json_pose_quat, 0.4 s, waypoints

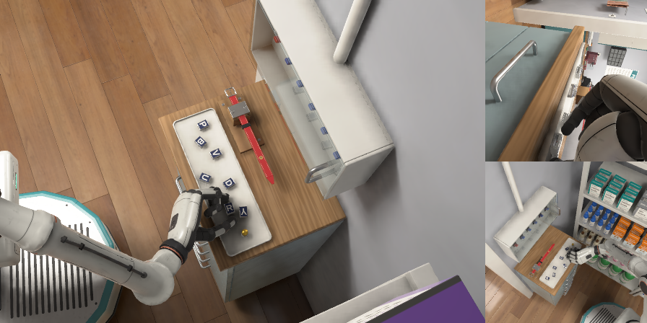R 719 -71 23, 84 16 -51, -16 99 4, 22, tips 21 36 176, 22 98 178, 9 62 105, -14 57 94, -31 55 84. Base. Camera 652 -423 1361, 9 33 -94, 99 -16 4
{"arm": {"position": [0.719, -0.071, 0.023], "rotation": [0.491, -0.062, 0.867, 0.058], "gripper": 0.022, "thumb": [0.021, 0.036, 0.176], "index": [0.022, 0.098, 0.178], "middle": [0.009, 0.062, 0.105], "ring": [-0.014, 0.057, 0.094], "little": [-0.031, 0.055, 0.084]}, "base": [0.000, 0.000, 0.000]}

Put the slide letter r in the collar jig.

{"arm": {"position": [0.719, -0.070, 0.019], "rotation": [0.491, -0.061, 0.867, 0.057], "gripper": 0.021, "thumb": [0.021, 0.037, 0.177], "index": [0.022, 0.094, 0.178], "ring": [-0.014, 0.058, 0.094], "little": [-0.030, 0.056, 0.084]}}
